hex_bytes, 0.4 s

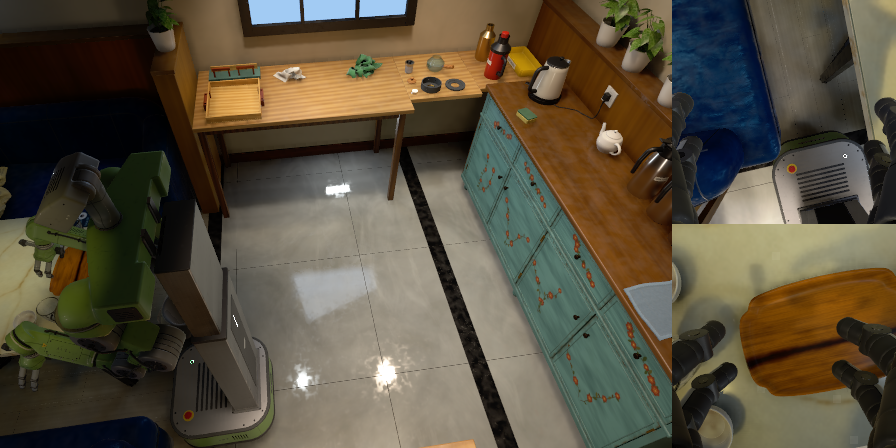R -1131 1415 950, -33 94 2, 4 -1 100, 81, tips 18 -50 147, 18 47 147, -18 47 147, -18 -47 147. L -990 1408 542, -34 94 4, 11 0 99, 126, tips 18 74 147, 18 -74 147, -18 -74 147, -18 74 147. Base. Camera 2312, 0 77 63, 100 0 0

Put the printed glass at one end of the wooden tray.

70437481A8607DD7134738008008008008008008008008008008008007FF7FC800800800800000800800800800800800800800800800800800800800800
